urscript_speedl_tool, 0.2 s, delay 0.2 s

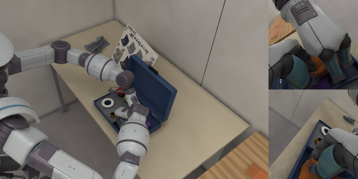R -47 1218 897, 2 100 2, -61 -1 79, 0, tips 22 48 152, 30 68 154, 6 70 154. L 14 1219 943, -2 100 -3, -61 1 80, 0, tips 23 -48 152, 30 -68 154, 6 -68 153. Base. Camera 1263, 1 72 70, 100 -2 0

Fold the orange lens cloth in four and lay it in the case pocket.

speedl(in_tool([0.000, 0.000, 0.000, 0.00, 0.00, 0.00]), a=5) # right
rq_move(183) # right
set_thumb([0.000, -0.007, 0.000]) # right
set_index([-0.001, 0.005, 0.001]) # right
set_middle([0.000, 0.000, 0.000]) # right
speedl(in_tool([0.000, 0.000, 0.000, 0.00, 0.00, 0.00]), a=5) # left
rq_move(183) # left
set_thumb([0.000, 0.005, -0.001]) # left
set_index([0.000, -0.005, 0.002]) # left
set_middle([0.000, 0.000, 0.000]) # left
set_base([0.000, 0.000, 0.00])
